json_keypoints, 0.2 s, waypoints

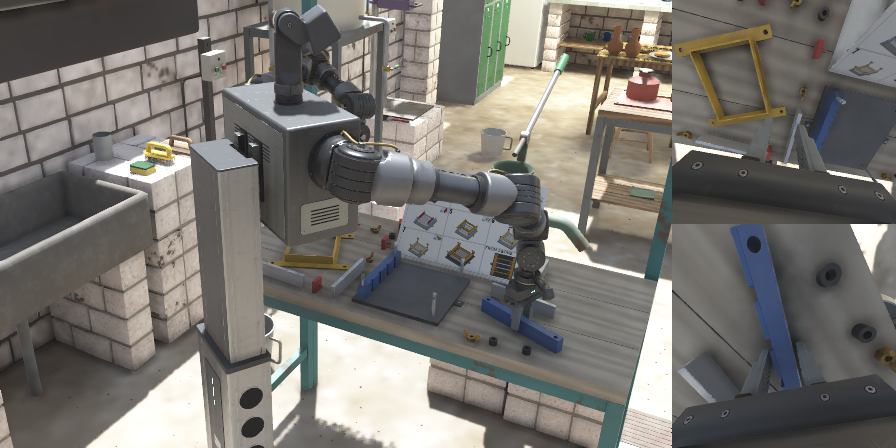R 591 -264 885, 0 0 -100, -99 -13 0, 34. L 391 280 1072, 0 0 -100, 53 -85 0, 32. Base. Camera -626 -1402 1933, 45 78 -43, 87 -49 1
{"right": {"points": [590.5, -264.1, 1004.9, 617.6, -260.7, 884.9, 563.9, -267.9, 884.8]}, "left": {"points": [390.8, 279.5, 1192.2, 404.7, 257.6, 1072.2, 377.2, 301.5, 1072.2]}, "base": [0.0, 0.0, 0.000]}

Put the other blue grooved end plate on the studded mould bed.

{"right": {"points": [590.8, -264.0, 1005.6, 601.1, -262.8, 885.6, 581.0, -265.5, 885.6]}, "left": {"points": [391.5, 278.9, 1192.5, 404.4, 257.0, 1072.4, 377.5, 301.3, 1072.6]}, "base": [0.3, 0.0, 0.000]}
